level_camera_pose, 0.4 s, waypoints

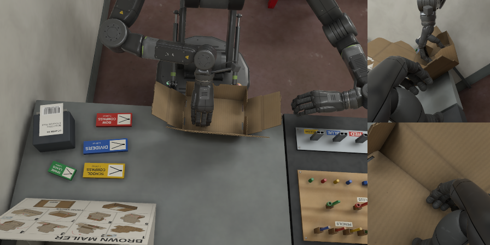R 110 1153 560, 0 100 0, -2 0 -100, 61, tips 15 11 125, 21 89 125, 5 86 125, -12 90 122, -28 92 108. L 437 1092 556, -47 88 1, 88 47 -2, 46, tips 15 -16 124, 21 -79 125, 4 -76 125, -13 -76 122, -27 -78 109. Base. Camera 1920, 3 91 41, 100 -3 0
R528788390500600500498500400061t500500500i500500500m500500500r500500500l500500500 L609773389453588501588547498046t500500500i500500500m500500500r500500500l500500500 B500500500

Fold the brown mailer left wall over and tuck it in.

R527791391500600501498501400068t500494500m500502501l500501500 L606775389450587503587550495041t500498500i500503500m500501500
